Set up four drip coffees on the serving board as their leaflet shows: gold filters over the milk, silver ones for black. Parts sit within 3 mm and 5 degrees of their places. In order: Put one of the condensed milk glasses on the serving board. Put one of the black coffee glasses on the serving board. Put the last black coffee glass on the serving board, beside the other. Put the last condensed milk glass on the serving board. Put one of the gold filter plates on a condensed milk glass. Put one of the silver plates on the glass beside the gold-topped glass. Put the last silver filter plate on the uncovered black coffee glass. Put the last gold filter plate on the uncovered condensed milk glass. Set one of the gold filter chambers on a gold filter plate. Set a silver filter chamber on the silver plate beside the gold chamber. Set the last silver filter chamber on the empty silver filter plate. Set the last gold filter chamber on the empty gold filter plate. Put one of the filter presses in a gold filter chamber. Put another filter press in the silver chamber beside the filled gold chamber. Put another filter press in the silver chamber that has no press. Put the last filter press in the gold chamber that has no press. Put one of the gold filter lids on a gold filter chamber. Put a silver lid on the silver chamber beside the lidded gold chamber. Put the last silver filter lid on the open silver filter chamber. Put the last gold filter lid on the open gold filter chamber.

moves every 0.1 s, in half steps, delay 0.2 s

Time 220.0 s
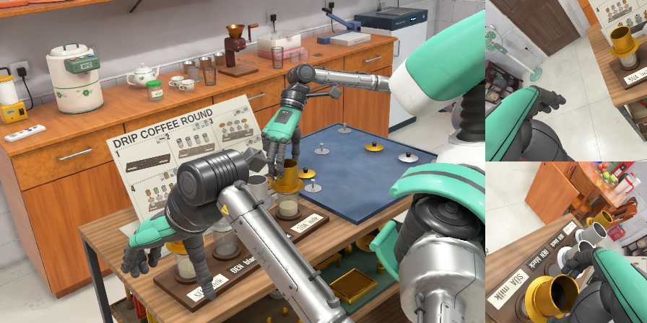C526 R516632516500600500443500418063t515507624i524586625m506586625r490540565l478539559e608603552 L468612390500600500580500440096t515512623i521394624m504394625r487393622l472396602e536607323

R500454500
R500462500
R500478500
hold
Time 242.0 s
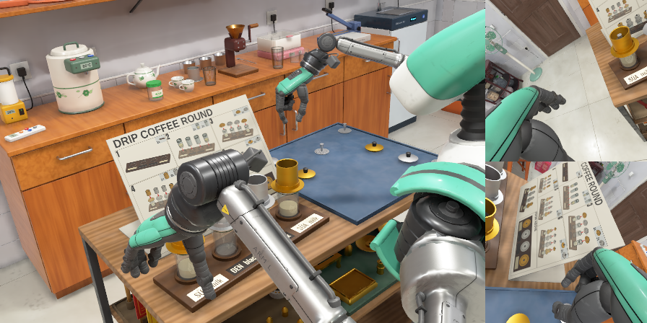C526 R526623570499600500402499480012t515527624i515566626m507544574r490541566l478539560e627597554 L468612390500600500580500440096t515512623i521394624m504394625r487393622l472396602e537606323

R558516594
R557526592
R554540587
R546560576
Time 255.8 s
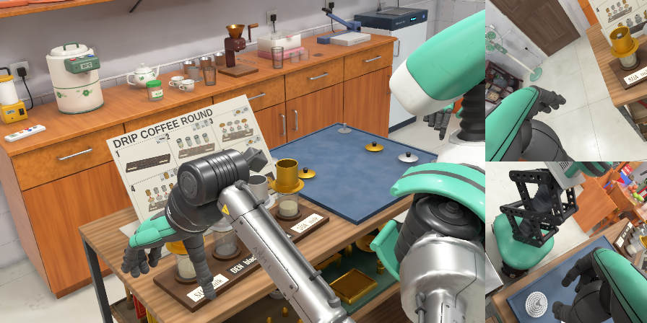C526 R633647578499600500458499409013t515527624i515567625m507544574r490540566l478539559e680600530 L468612390500600500580500440096t515512623i521394624m504394625r487393622l472396602e537606323

hold
hold
hold
R498510499
R496522499
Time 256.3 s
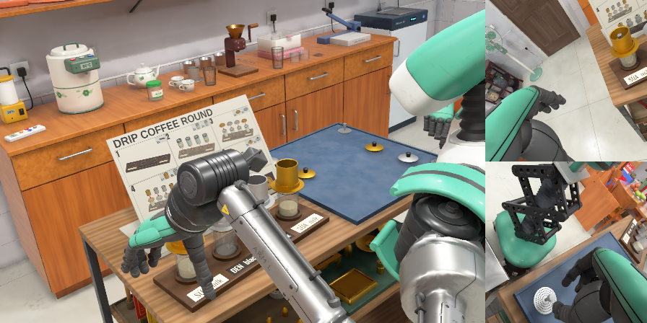C526 R634653578499600500458500409013t515527624i515567625m507544574r490540566l478539559e680600530 L468612390500600500580500440096t515512623i521394624m504394625r487393622l472396602e537606323

R496530499
R496530499t500502500i500499500
R498524499i500499500l501500500
R499520498t500505499i500497499m500499498r500500498l501500499
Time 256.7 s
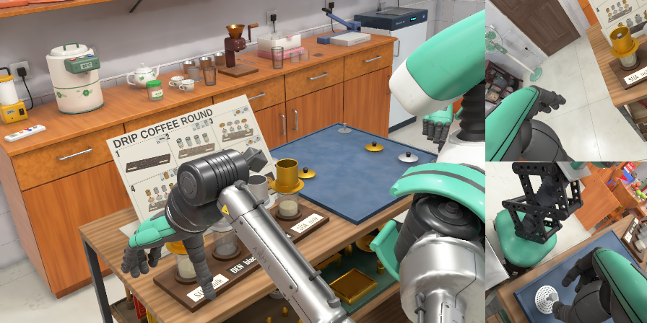C526 R633656578499600500458500409013t515527624i515567625m507544574r490540566l478539559e680600531 L468612390500600500580500440096t515512623i521394624m504394625r487393622l472396602e537606323

R500514500t500501500i500498500m500499500r499500500l501500500
R500510500t500502500m500500499r500500499
Rt500502500i500498500m500500497r500500498l500500498
R500502500t500498500i500501500m499500501r500500501l500500501
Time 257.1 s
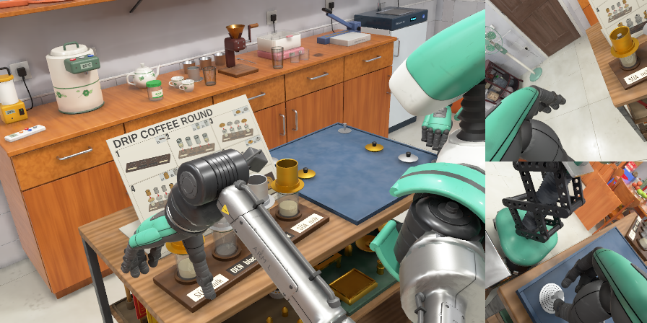C526 R633661578499600500458500409008t515531624i516564624m507543573r490540565l479539559e680600531 L468612390500600500580500440096t515512623i521394624m504394625r487393622l472396602e537606323

Rt500503499i500497499m499500501r500500501l500500501
Rt500500501i500500501m500500502
Rt500503501i500498501
Rt500503501i500498501
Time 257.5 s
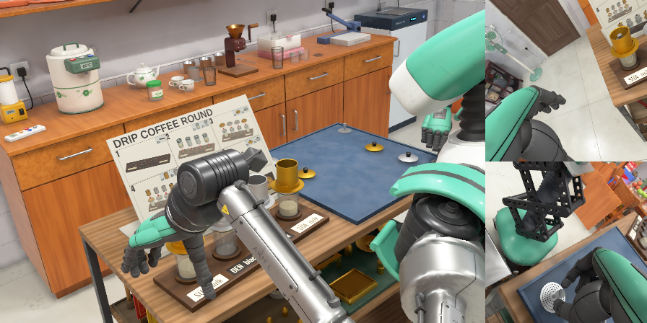C526 R633662578499600500458500409007t515531624i516564625m506543573r490540566l479539559e680600531 L468612390500600500580500440096t515512623i521394624m504394625r487393622l472396602e537606323

Rt500505500i500495500
Rt499506500i500494500
Rt500506500i501494500
Rt500504498i500496498
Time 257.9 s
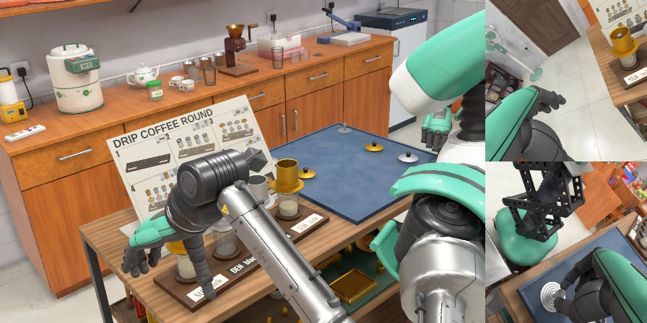C526 R633662578499600500458500409002t515535625i516561626m507543574r490540566l479539559e680600531 L468612390500600500580500440096t515512623i521394624m504394625r487393622l472396602e537606323

Rt501505497i501494497m500500497r500500497l500500498
Ri501495498
Rm500500497r500500497l501500497
Rm500500497r500500497
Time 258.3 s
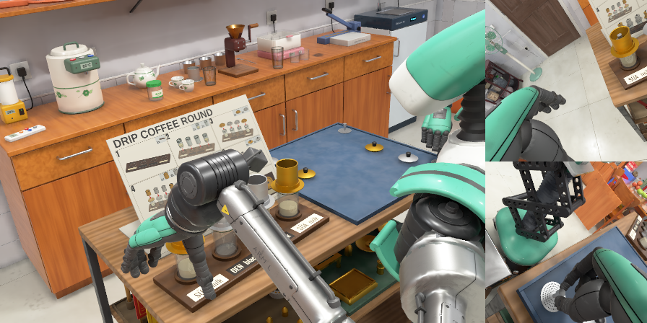C526 R633662578499600500458500409000t515536625i516559625m507543573r490540565l479539559e680600531 L468612390500600500580500440096t515512623i521394624m504394625r487393622l472396602e537606323

hold
R500494500t500505499m500500497r500501498l500501498
R500474500
R499448498500502500500
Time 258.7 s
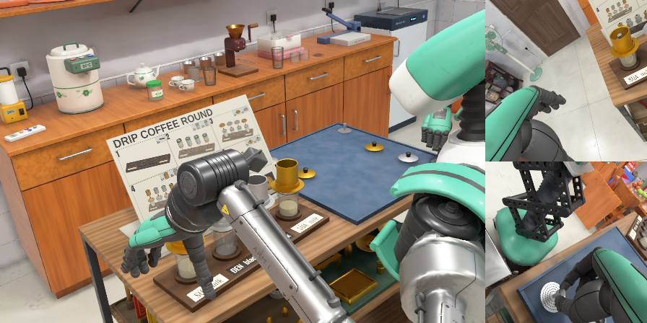C526 R633662578499600500458500409000t515536624i516559626m507544569r490540561l479539556e680600531 L468612390500600500580500440096t515512623i521394624m504394625r487393622l472396602e537606323

R495424495500508500500
R488408493500512500500
R477400486500514500500
R465400479498516499500e500504500
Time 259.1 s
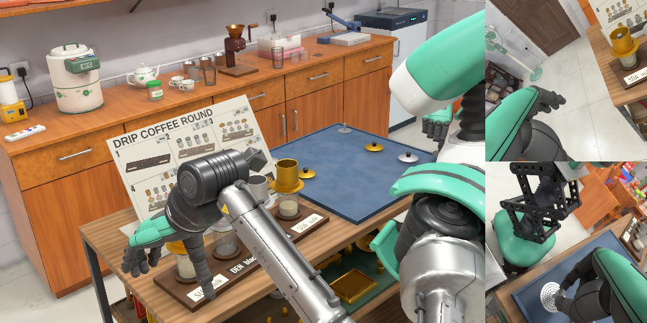C526 R632652577499600500456500410000t515536624i516559626m507544567r490541560l479540554e681599530 L468612390500600500580500440096t515512623i521394624m504394625r487393622l472396602e536606323

R450408470498518499500
R436420464500518500500
R423436455500520500500
R415450449498522501500
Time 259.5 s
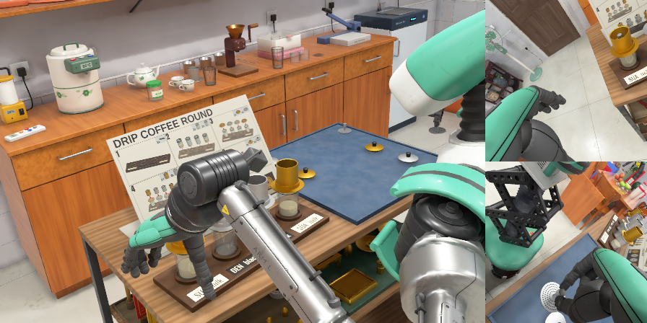C526 R625632573500600500446500416000t515536624i516559626m507544567r490541560l479540554e681599529 L468612390500600500580500440096t515512623i521394624m504394625r487393622l472396602e536607323

R410468446499522502500
R408480445499524502500
R405490444501524502500
R403496442501526502500
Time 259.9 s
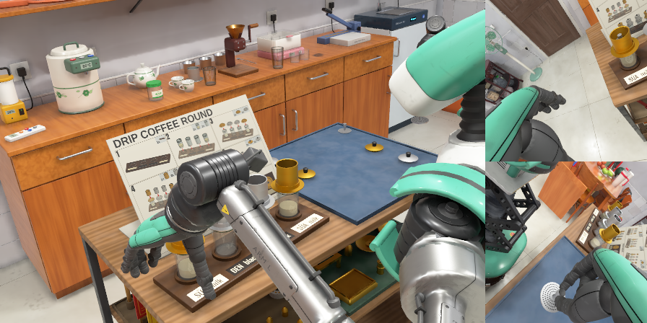C526 R608621563500600500434500425000t515536624i516559626m507544567r490541560l479540554e679599531 L468612390500600500580500440096t515512623i521394624m504394625r487393622l472396602e536607323

R403500442499526502500
R403500442499526502500
R403500444501526502500
R403500444501526502500t501505499
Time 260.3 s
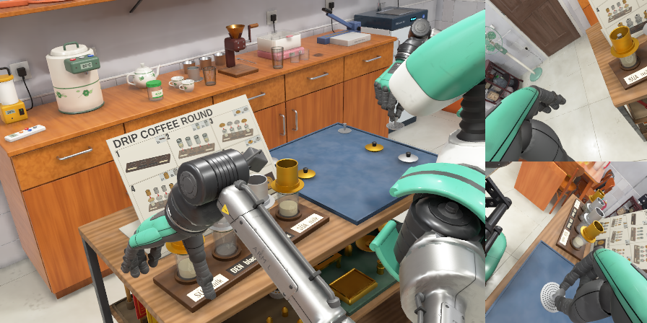C526 R588619551500600500422500438000t515536624i516559626m507544567r490541560l479540554e676599535 L468612390500600500580500440096t515512623i521394624m504394625r487393622l472396602e536607323

R403500442501526502500
R403500442501526502500
R403500442501526502500
R401500443501526502500e411502539
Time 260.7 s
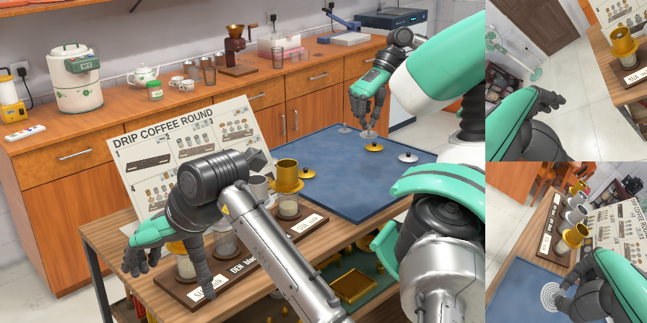C526 R568619539501600500411501454000t515536624i516559626m507544567r490541560l479540554e666600543 L468612390500600500580500440096t515512623i521394624m504394625r487393622l472396602e536607323

R401500443501526502500
R403500442501524502500
R403502442501522502500
R403500442501522502500
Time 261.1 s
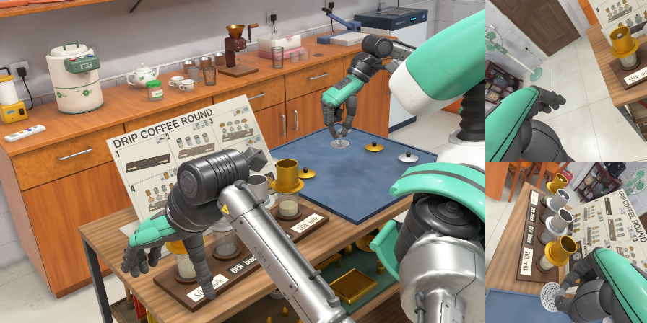C526 R548619527501600500404501471000t515536625i516559626m507544567r490541560l479540554e647601551 L468611390500600500580500440096t515512623i521394624m504394625r487393622l472396602e536606323

R403500442501522502500e388484502
R401500443501522502500
R401500445501520502500
R403500444502516501500
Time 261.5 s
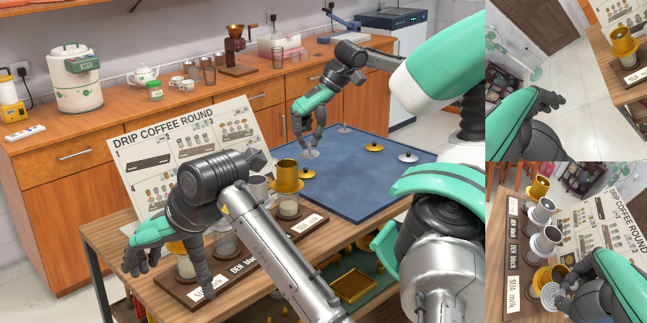C526 R528619515501600500401501486000t515536625i516559626m507544567r490541560l479540554e623600554 L468612390500600500580500440096t515512623i521394624m504394625r487393622l472396602e536606323

R411502448502514501500
R418502452502512501500
R435502462501510502500
R451502472501506502500
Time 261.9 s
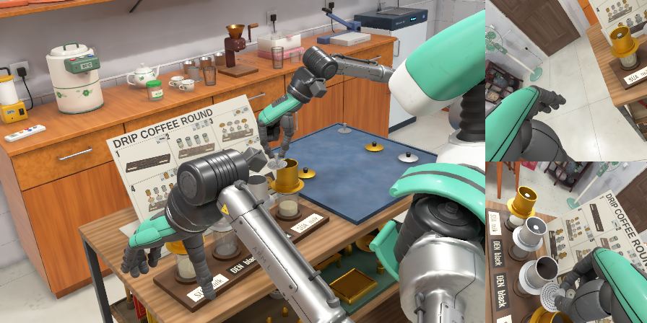C526 R508619504501600500400501499000t515536625i516559626m507544567r490541560l479540554e600597549 L468612390500600500580500440096t515512623i521394624m504394625r487393622l472396602e536607323

R473500487501504502500
R491500496
hold
hold
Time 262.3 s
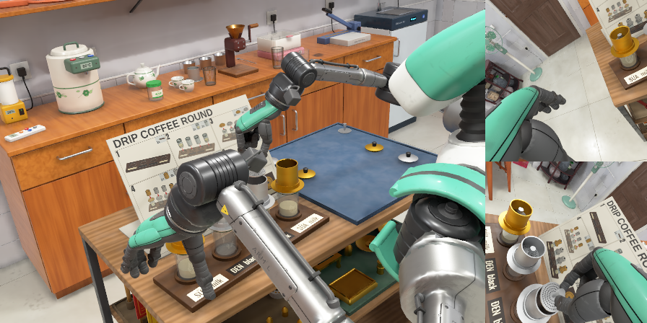C526 R498619497501600500400501504000t515536625i516559626m507544567r490541560l479540554e589596544 L468612390500600500580500440096t515512623i521394624m504394625r487393622l472396602e536607323

hold
hold
R500500500
Rt502505498
R500500500
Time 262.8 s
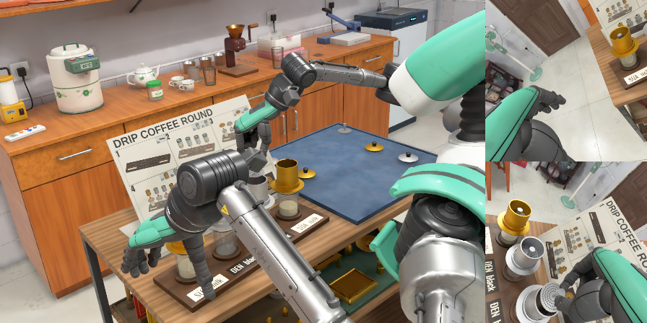C526 R497619498500600500400500504000t515536625i516559626m507544567r490541560l479540554e589596544 L468612390500600500580500440096t515512623i521394624m504394625r487393622l472396602e536607323

hold
hold
R501512504e505498503
R502522506
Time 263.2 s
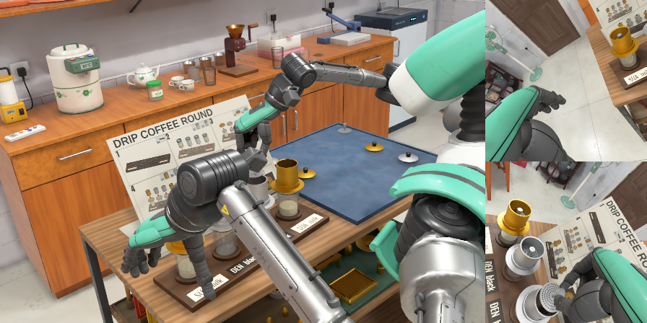C526 R497619498500600500400500504000t517536624i516559626m507544567r490541560l479540554e589596544 L468612390500600500580500440096t515512623i521394624m504394625r487393622l472396602e536607323

R502522506
R501518502
R502518499t499504499
R502520499
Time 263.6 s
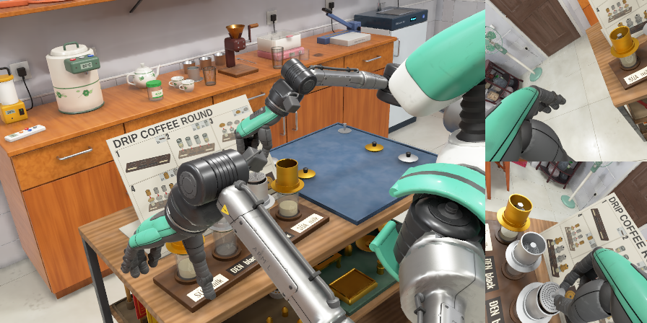C526 R497623499500600500400500504000t517536624i516559626m507544567r490541560l479540554e590596545 L468612390500600500580500440096t515512623i521394624m504394625r487393622l472396602e536607323

R501522502
R501522502
R500520500
R499518498
